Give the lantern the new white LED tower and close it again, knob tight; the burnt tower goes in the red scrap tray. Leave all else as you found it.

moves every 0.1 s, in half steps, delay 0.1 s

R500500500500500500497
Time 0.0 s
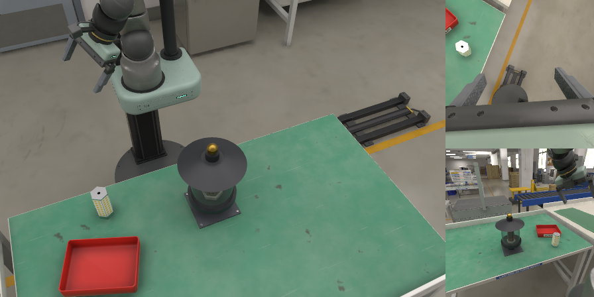C549 R407669455447584490429462559110e423611550

R512504496492512496500
R530508489482532492494
R553514479468556485500
R571518472457580479495
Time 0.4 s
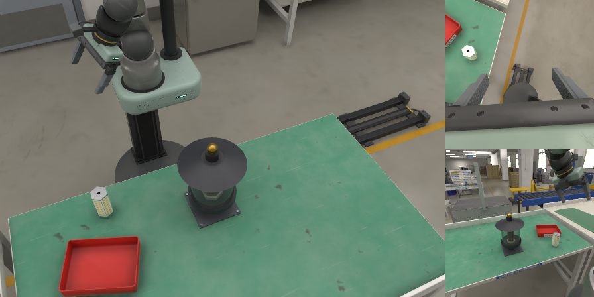C549 R412670454449586491439472574101e424611548

R581518470453594477500
R583518468455598477494
R581518470457600477500
R579516470459602477495
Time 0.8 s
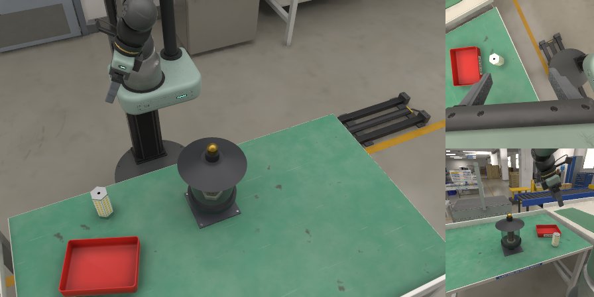C549 R432675446460591493513513598090e429611536

R577514468461602479500
R575514470463602479496
R573514472467604479500
R571512472468606481495
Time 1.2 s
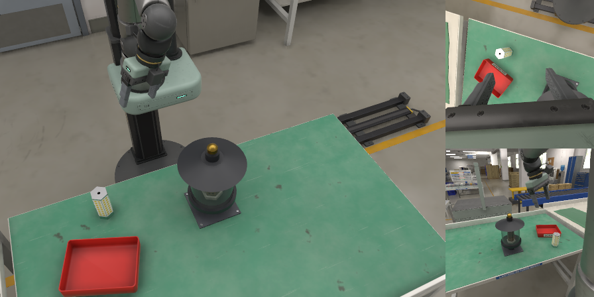C549 R447678440469595494574528561081e433613529

R569514470472606481500
R567514472474606481496
R565514474476608483500
R567512476478608483495
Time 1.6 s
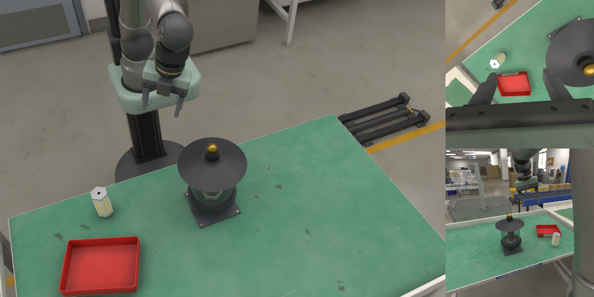C549 R464681433479598496594519471072e440616518

R563512476480608486500
R561514476484610486497
R559516475486610486500
R557516477488610488496
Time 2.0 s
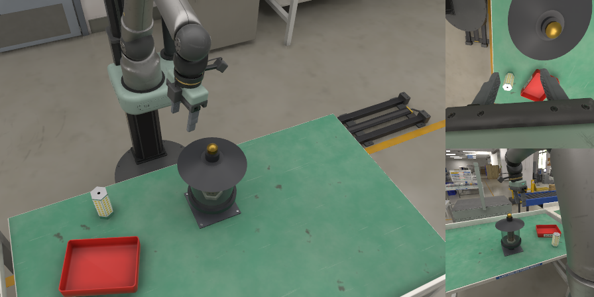C549 R478684428487599498541503409064e448620511

R555516479490610488500
R553518479490610488496
R550522481492610490500
R548524483496610490500
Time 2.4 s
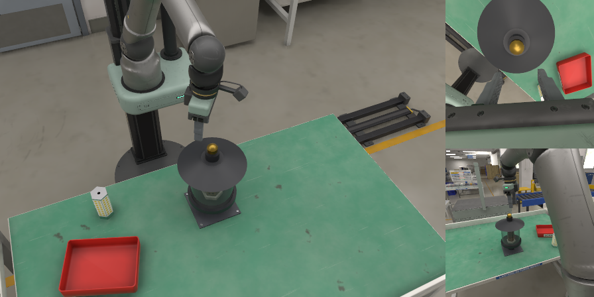C549 R490688423495600499458497409056e456625506

R538522485498594492500
R524518489498572494500
R514514494500544496500
R506506498500518498500
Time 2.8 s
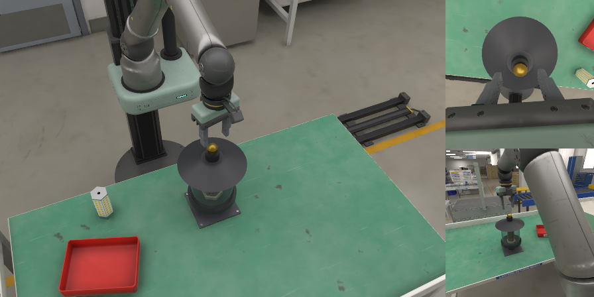C549 R496692421499600500416500446056e461628504

hold
hold
R498502502
R494518506
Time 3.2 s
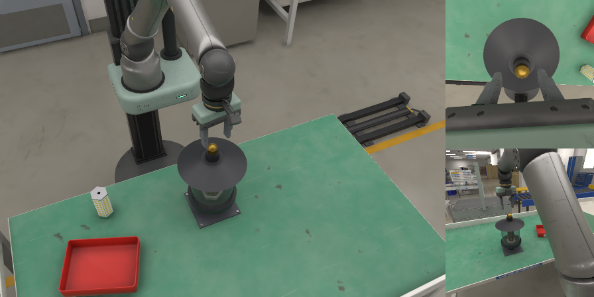C549 R496693421500600500415500447056e461628504

R490534510500500500495
R490542510
R492542508500500500494
R496536504
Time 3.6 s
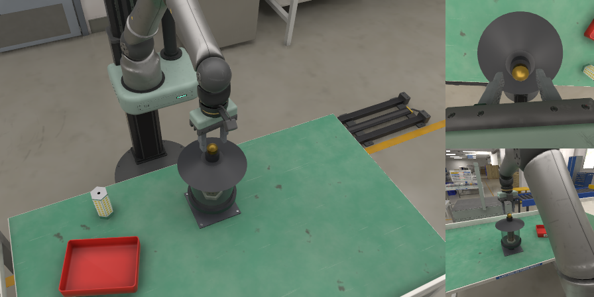C549 R494700423500600500415500447045e460627505

R498528500
R500516500
hold
hold
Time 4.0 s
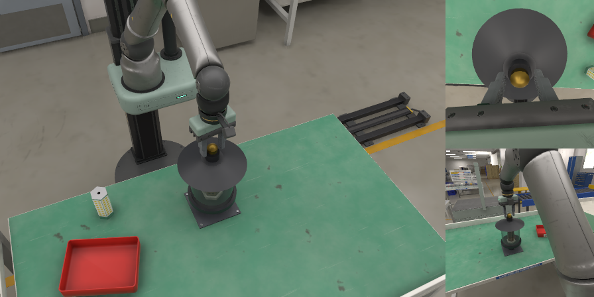C549 R494705423500600500415500447045e461627505

R500500500500500500460
R500500500500500500460
R500500500500500500470
hold
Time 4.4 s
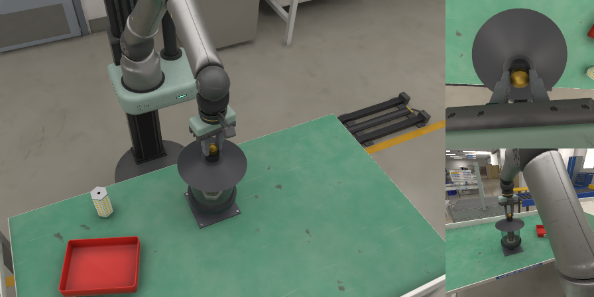C549 R494705423500600500415500447029e461627505

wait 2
R500500500500454500500
R500500500500410500500
R500500500500398500500
R500500500500398500500
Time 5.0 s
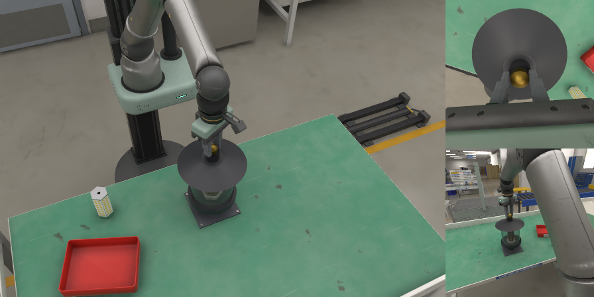C549 R494705423500600500446500416029e459627504

R500500500500396500500
R500500500500396500500
R500500500500396500500
R500500500500396500500
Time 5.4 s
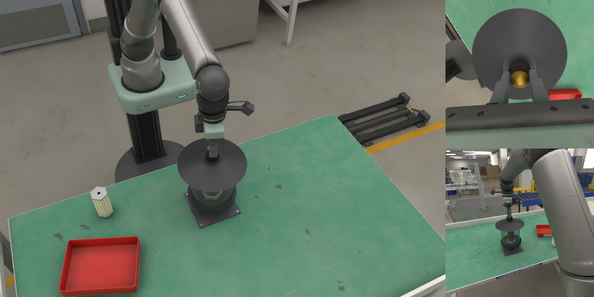C549 R494705423500600500532500405029e454626502

R500500500500398500500
R500500500500398500500
R500500500500396500500
R500500500500396500500
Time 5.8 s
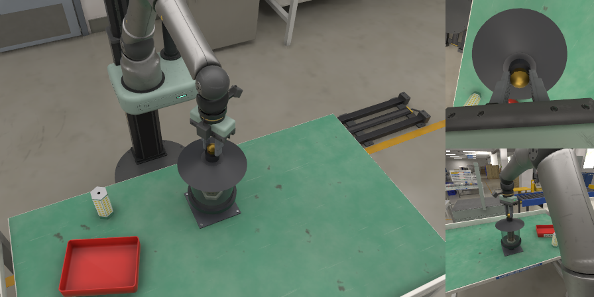C549 R494705423500600500585500448029e452626501

R500500500500396500500
R500500500500396500500
R500500500500396500500
R500500500500404500500
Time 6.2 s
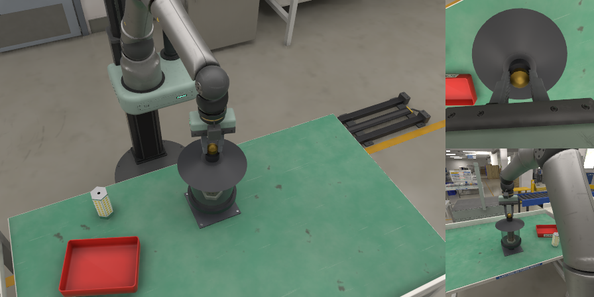C549 R494705423500600500594500535029e447626498

R500500500500442500500
R500500500500480500500
hold
hold
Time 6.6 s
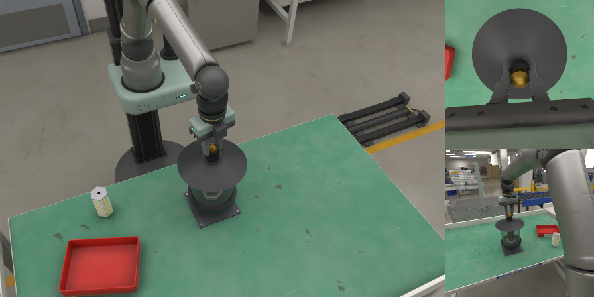C549 R494705423500600500581500558029e446627498

R500500500500456500500
R500500500500412500500
R500500500500398500500
R500500500500396500500
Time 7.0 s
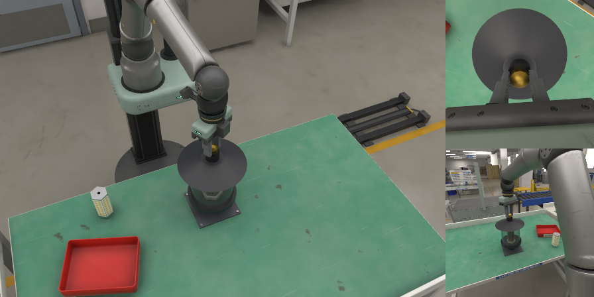C549 R494705423500600500550500587029e445627497

R500500500500396500500
R500500500500398500500
R500500500500396500500
R500500500500396500500
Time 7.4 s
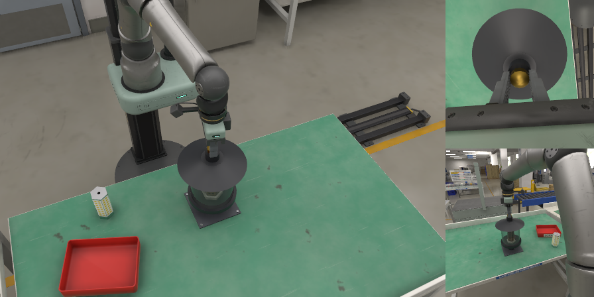C549 R494705423500600500472500596029e441628494

R500500500500396500500e476506485
R500500500500396500500
R500500500500396500500
R500500500500398500500
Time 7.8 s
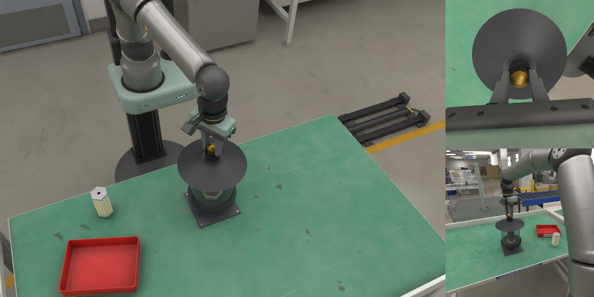C549 R494705423500600500412500547029e437629491

R500500500500398500500
R500500500500396500500
R500500500500396500500
R500500500500404500500
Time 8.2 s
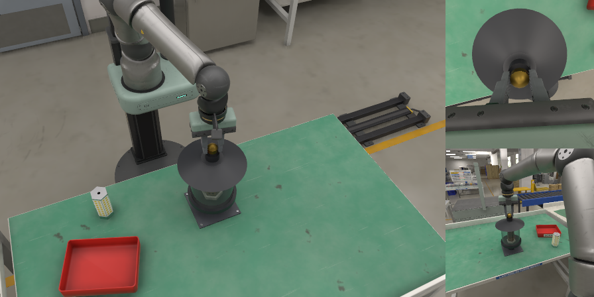C549 R494705423500600500405500469029e433631488

R500500500500440500500
hold
hold
R500500500500500500500
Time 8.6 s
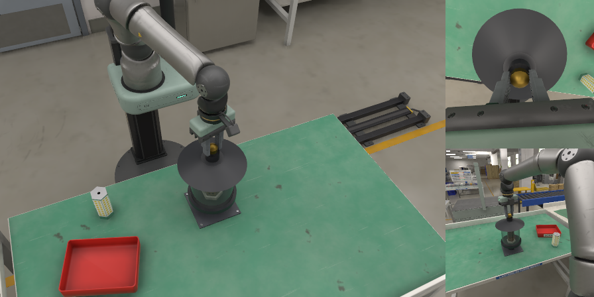C549 R494705423500600500422500437029e430632486

R500500500500500500511
hold
hold
hold
R500500500500508500500
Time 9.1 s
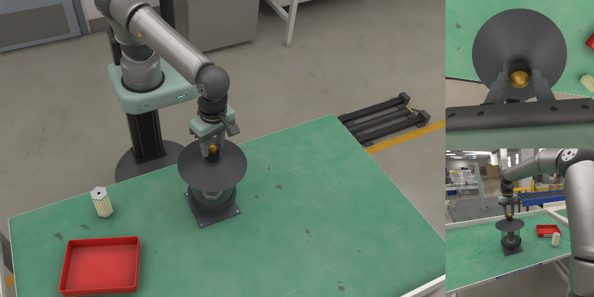C549 R494705423500600500422500437040e430632486

R500500500500544500500
R500500500500584500500
R500500502500600500500
R500498502500604500500
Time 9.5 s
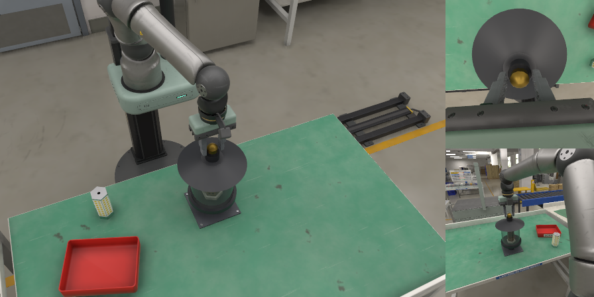C549 R494705423500600500403500476040e433630489

R502498500500604500500
R502500498500604500500
R500500500500604500500
R498500500500604500500
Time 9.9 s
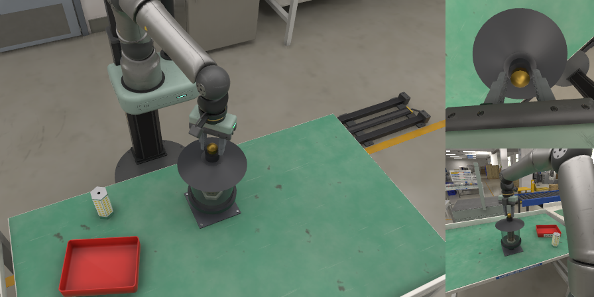C549 R494705423500600500416500554040e438629492

R500500500500604500500
R500500500500604500500
R500500500500604500500
R500500500500604500500
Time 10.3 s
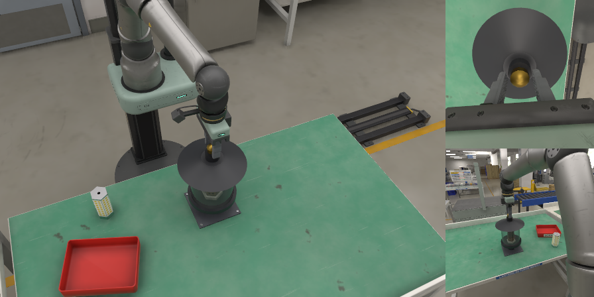C549 R494705423500600500470500596040e441628494

R500500500500604500500
R500500500500604500500
R500500500500604500500e510500506
R500500500500604500500
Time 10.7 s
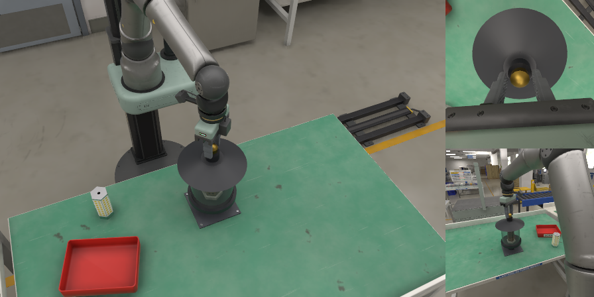C549 R494705423500600500548500588040e445627497

R500500500500604500500
R500500502500602500500
R500500500500604500500
R500500500500604500500
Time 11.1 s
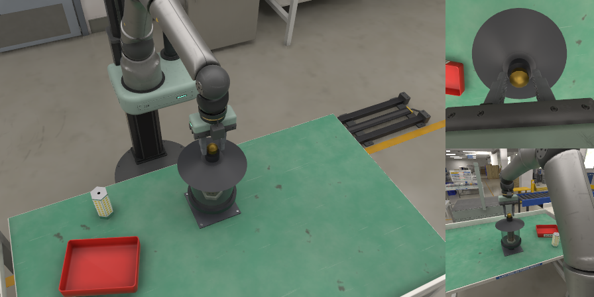C549 R494705423500600500596500526040e448626499

R502500500500604500500
R500500500500604500500
R500500500500604498500
R500500500500604498500
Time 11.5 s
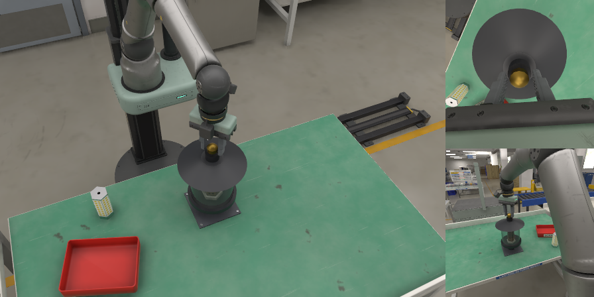C549 R494705423500600500586500449040e452626501

R498500500500604500500
R500502500500604500500
R500500500500604500500
R500500500500604500500
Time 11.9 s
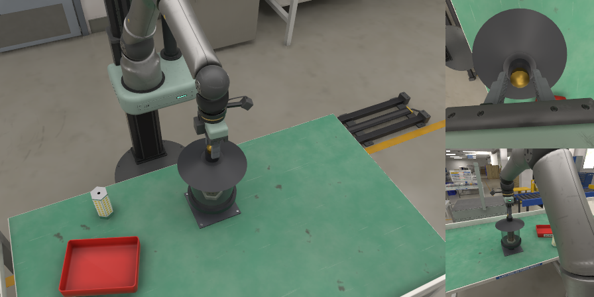C549 R494705423500600500513500401040e456627503

R500500500500604500500
R500500500500602500500
R500500500500602500500
R500500500500596500500
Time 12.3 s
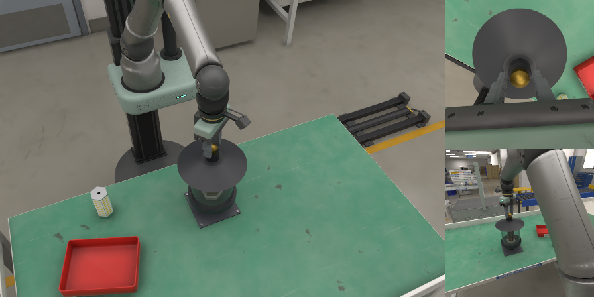C549 R494705423500600500438500422040e460627505

R500500500500560500500
R500500500500520500500
hold
R500500500500500500460
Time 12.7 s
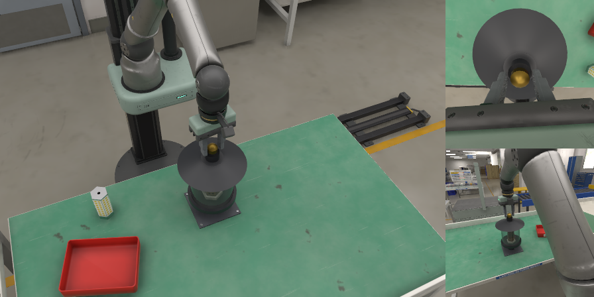C549 R494705423500600500414500450040e462628506

hold
hold
hold
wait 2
R500500500500456500500
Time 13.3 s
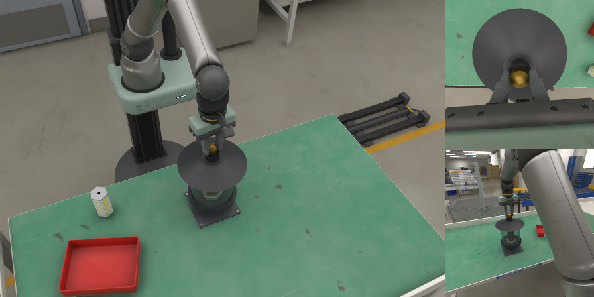C549 R494705423500600500414500450029e461628506

R500500500500410500500
R500500500500396500500
R500500500500396500500
R500500500500396500500
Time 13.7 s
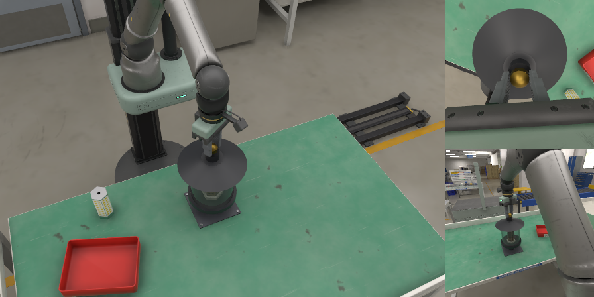C549 R494705423500600500461500408029e458627504

R500500500500396500500
R500500500500396500500
R500500500500398500500
R500500500500396500500
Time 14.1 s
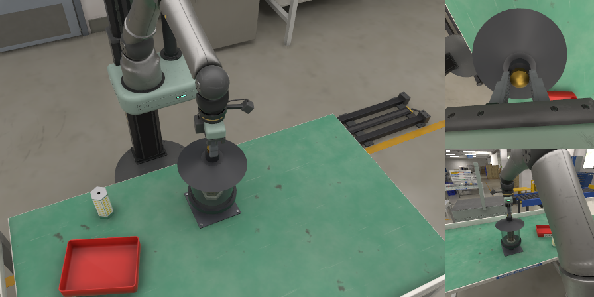C549 R494705423500600500529500404029e455627503

R500500500500396500500
R500500500500396500500
R500500500500396500500
R500500500500396500500
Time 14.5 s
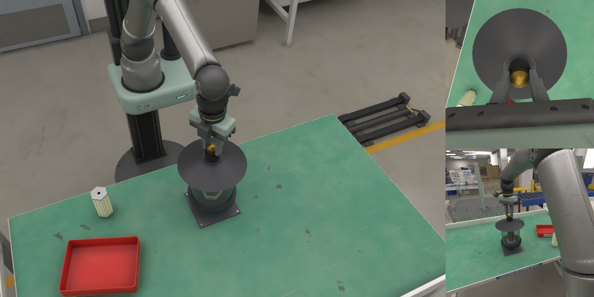C549 R494705423500600500593500464029e451626500

R500500500500396500500e478500487
R500500500500396500500
R500500500500398500500
R500500500500398500500
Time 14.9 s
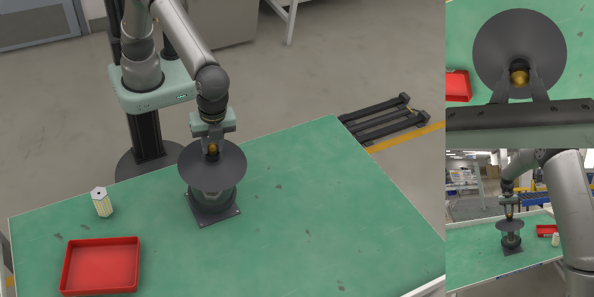C549 R494705423500600500591500542029e447627498

R500500500500396500500
R500500500500396500500
R500500500500396500500
R500500500500396500500
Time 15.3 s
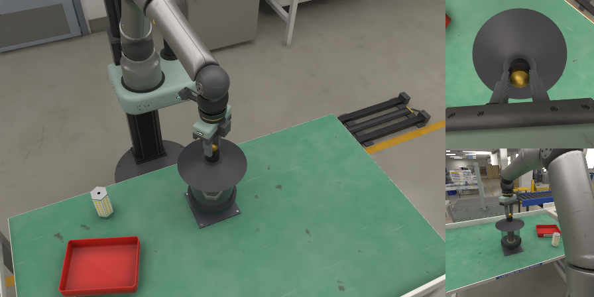C549 R494705423500600500534500594029e443627495

R500500500500396500500
R500500500500396500500
R500500500500396500500
R500500500500396500500
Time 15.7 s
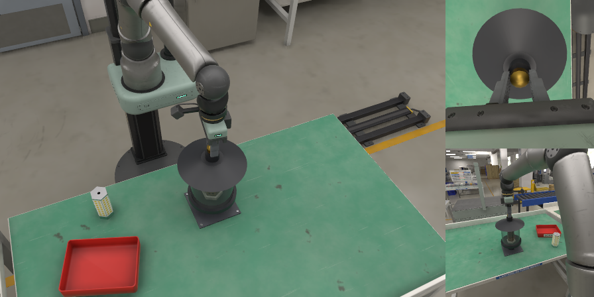C549 R494705423500600500465500594029e440628494

R500500500500396500500
R500500500500396500500
R500500500500396500500
R500500500500396500500e476512481
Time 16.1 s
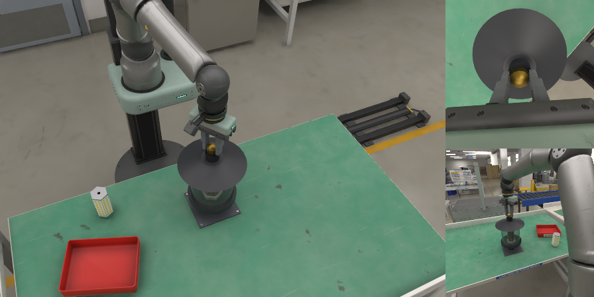C549 R494705423500600500408500539029e436629491

R500500500500396500500
R500500500500396500500
R500500500500404500500
R500500500500442500500
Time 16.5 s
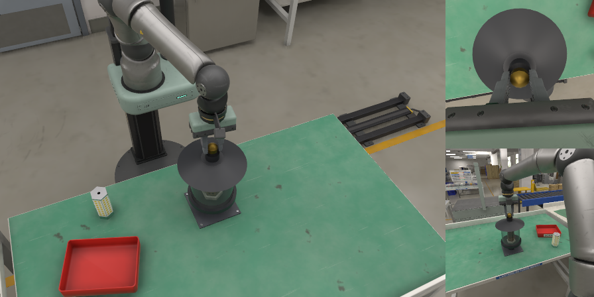C549 R494705423500600500412500453029e430632486

R500500500500480500500
hold
hold
R500500500500502500511
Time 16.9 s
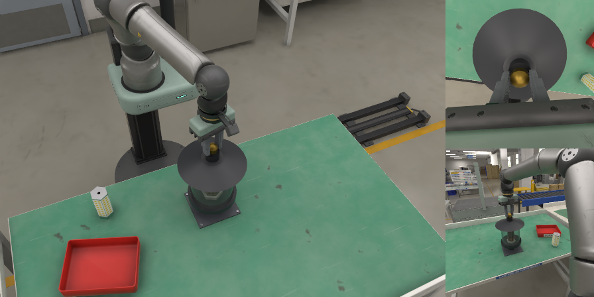C549 R494705423500600500421500438029e430632486

hold
hold
hold
R500500500500506500500
